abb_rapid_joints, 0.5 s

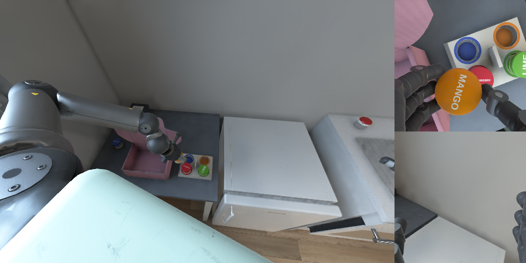R joints -21 59 37 112 -43 32 136, 530 -365 464, 67 74 -7, 73 -63 24, 126, tips 0 -75 145, 23 74 147, 0 74 147, -23 74 147. L joints 70 69 -106 130 -51 -41 -138, 402 276 122, 34 -3 -94, -9 -100 0, 47, tips 0 31 145, 23 -27 146, 0 -33 147, -23 -27 146. Torso joints 916. Base. Head 26 52. Camera 121 33 785, 55 27 -79, 44 -90 0
T_ROB_R: MoveAbsJ [-20.7,58.7,36.6,111.9,-43.1,32.1,136.2], vmax, fine, tool0;
T_ROB_R: g_MoveTo 126.1;
T_ROB_R: Set_thumb [0.0,-75.3,145.1];
T_ROB_R: Set_index [23.0,73.6,146.7];
T_ROB_R: Set_middle [0.0,73.6,146.7];
T_ROB_R: Set_ring [-23.0,73.6,146.7];
T_ROB_L: MoveAbsJ [70.3,68.6,-105.6,129.9,-50.7,-41.3,-138.0], vmax, fine, tool0;
T_ROB_L: g_MoveTo 46.6;
T_ROB_L: Set_thumb [0.0,31.1,144.7];
T_ROB_L: Set_index [23.0,-26.7,146.0];
T_ROB_L: Set_middle [0.0,-33.2,146.7];
T_ROB_L: Set_ring [-23.0,-26.9,145.9];
Set_torso [915.6];
Set_base [0.0,0.0,0.0];
Set_head [26.0,52.1];

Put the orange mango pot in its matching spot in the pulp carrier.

T_ROB_R: MoveAbsJ [-20.9,58.6,36.8,112.0,-43.2,32.1,136.2], vmax, fine, tool0;
T_ROB_L: MoveAbsJ [68.9,53.1,-104.0,121.1,-50.9,-39.8,-143.8], vmax, fine, tool0;
T_ROB_L: g_MoveTo 32.1;
T_ROB_L: Set_thumb [0.0,26.3,143.8];
T_ROB_L: Set_index [23.0,-26.4,146.0];
T_ROB_L: Set_middle [0.0,-25.6,145.7];
T_ROB_L: Set_ring [-23.0,-26.6,145.8];
Set_base [-0.1,-0.3,0.0];
Set_head [25.9,52.0];
